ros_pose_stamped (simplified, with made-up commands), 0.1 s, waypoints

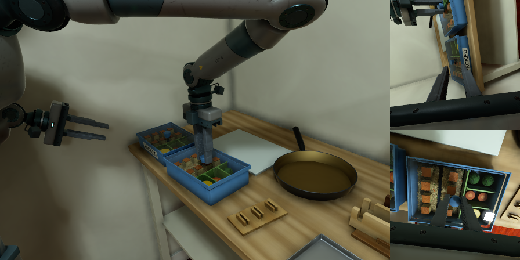R 311 -472 80, -5 1 -100, -75 -66 3, 27. L 375 -139 158, 42 -79 -44, -25 37 -89, 30. Base. Camera -441 -532 512, 91 10 -41, 7 -99 -9
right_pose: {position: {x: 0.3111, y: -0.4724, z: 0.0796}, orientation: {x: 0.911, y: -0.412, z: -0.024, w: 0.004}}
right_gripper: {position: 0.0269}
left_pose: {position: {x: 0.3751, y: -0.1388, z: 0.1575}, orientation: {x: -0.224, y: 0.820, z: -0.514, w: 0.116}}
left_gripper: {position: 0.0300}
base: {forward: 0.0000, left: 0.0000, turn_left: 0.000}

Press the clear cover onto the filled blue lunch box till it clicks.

right_pose: {position: {x: 0.3094, y: -0.4724, z: 0.0769}, orientation: {x: 0.911, y: -0.412, z: -0.009, w: 0.001}}
right_gripper: {position: 0.0004}
left_pose: {position: {x: 0.3755, y: -0.1391, z: 0.1573}, orientation: {x: -0.221, y: 0.821, z: -0.513, w: 0.119}}
base: {forward: -0.0001, left: -0.0001, turn_left: 0.000}
